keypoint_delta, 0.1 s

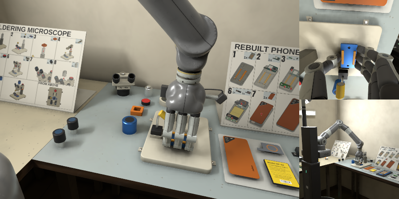R 105 365 466, 0 100 0, -21 0 -98, 42, tips 0 -35 175, 30 30 178, 0 30 178, -30 30 178. Base. Camera 407, 3 47 88, 100 -5 0

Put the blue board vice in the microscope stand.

R499499501498500486504500514t500511497i500494498m500493498r500493498 B500500500
